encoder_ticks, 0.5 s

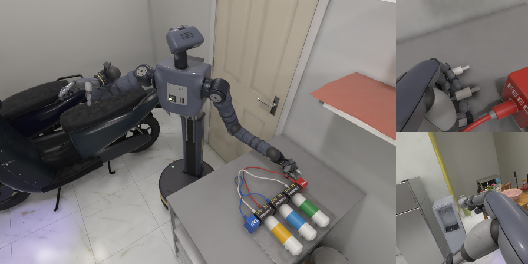R joints 55 55 -17 143 18 -108 106, 494 -316 499, 88 17 -43, 34 -87 35, 96, tips 15 -12 123, 21 106 124, 4 106 125, -13 107 122, -28 104 102. L joints -17 15 60 98 -16 -79 100, 136 724 -4, 25 36 -90, 82 -58 0, 10, tips 18 -29 106, 17 -65 108, 7 -44 74, -10 -40 66, -22 -39 60. Torso joints 774. Camera 1071 480 1058, -69 -26 -67, -36 93 1
2669,2671,1850,3675,2258,818,3259,96,15,-12,123,21,106,124,4,106,125,-13,107,122,-28,104,102,1860,2223,2731,3158,1868,1153,3180,10,18,-29,106,17,-65,108,7,-44,74,-10,-40,66,-22,-39,60,774

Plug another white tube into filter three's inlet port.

2672,2669,1848,3674,2257,816,3258,96,15,-12,123,21,106,124,4,106,125,-13,107,122,-28,104,102,1860,2223,2731,3154,1868,1155,3181,2,18,-33,105,18,-58,107,6,-43,74,-10,-40,66,-21,-40,59,774
